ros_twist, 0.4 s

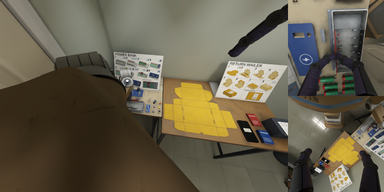R 278 58 600, 0 0 -100, 0 100 0, 126, tips 0 -74 146, 0 74 147. L 182 522 45, -3 -5 -100, -62 -78 6, 0, tips 0 7 146, 0 -7 146. Base. Head 60 52. Camera 51 68 684, 30 53 -79, 87 -50 0

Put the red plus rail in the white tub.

right_twist: {linear: {x: 0.000, y: 0.000, z: 0.000}, angular: {x: 0.00, y: 0.00, z: 0.00}}
right_gripper: {position: 0.126}
right_thumb: {thumb_x: 0.000, thumb_y: 0.000, thumb_z: 0.000}
right_index: {index_x: 0.000, index_y: 0.000, index_z: 0.000}
left_twist: {linear: {x: -0.004, y: 0.000, z: -0.004}, angular: {x: 0.00, y: 0.00, z: 0.00}}
left_gripper: {position: 0.000}
left_thumb: {thumb_x: 0.000, thumb_y: 0.000, thumb_z: 0.000}
left_index: {index_x: 0.000, index_y: 0.000, index_z: 0.000}
cmd_vel: {linear: {x: 0.000, y: 0.000}, angular: {z: 0.000}}
head: {pan: 0.00, tilt: 0.00}
